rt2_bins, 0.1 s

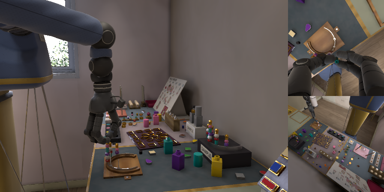R 433 -633 120, 2 2 -100, -73 -68 -3, 2, tips 0 -13 158, 15 10 159, -15 13 160. Camera 383 -1393 393, 24 96 -15, 97 -24 -1

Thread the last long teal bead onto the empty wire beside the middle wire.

0 128 128 123 128 129 126 255 128 128 128 128 128 128 128 128 128
